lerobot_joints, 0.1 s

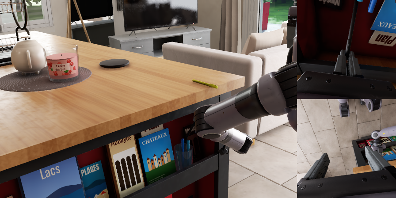R joints 120 43 -81 116 -56 106 -100, 314 -172 1035, 0 0 -100, 0 100 0, 94. L joints 59 7 -114 70 -38 -89 123, 574 58 744, 98 6 18, -7 100 3, 10. Torso joints 254. Camera -361 941 1272, 78 -54 -33, -59 -81 -5
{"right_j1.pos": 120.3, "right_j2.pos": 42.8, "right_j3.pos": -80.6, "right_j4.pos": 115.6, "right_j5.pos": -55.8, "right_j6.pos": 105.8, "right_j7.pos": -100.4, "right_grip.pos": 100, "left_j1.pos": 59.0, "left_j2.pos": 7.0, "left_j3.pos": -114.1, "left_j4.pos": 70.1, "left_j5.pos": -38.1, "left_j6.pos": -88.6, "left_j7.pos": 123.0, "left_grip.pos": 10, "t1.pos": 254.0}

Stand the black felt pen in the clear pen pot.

{"right_j1.pos": 120.3, "right_j2.pos": 42.8, "right_j3.pos": -80.6, "right_j4.pos": 115.5, "right_j5.pos": -55.8, "right_j6.pos": 105.8, "right_j7.pos": -100.4, "right_grip.pos": 100, "left_j1.pos": 61.2, "left_j2.pos": 11.0, "left_j3.pos": -111.3, "left_j4.pos": 73.4, "left_j5.pos": -31.9, "left_j6.pos": -80.8, "left_j7.pos": 120.7, "left_grip.pos": 0, "t1.pos": 254.0}
